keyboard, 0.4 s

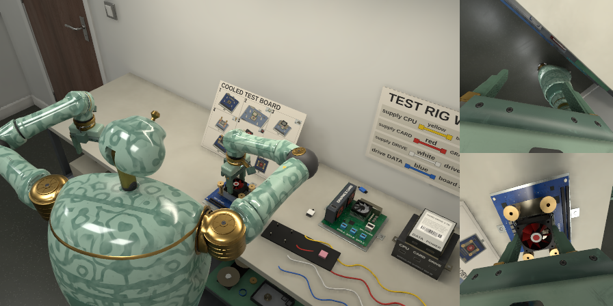R 7 1051 1069, 0 100 1, -64 0 -77, 59. L -495 918 1103, 0 100 0, 96 0 -27, 110. Base. Camera 1981, -1 64 77, 100 2 0

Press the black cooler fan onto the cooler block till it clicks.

R> z19
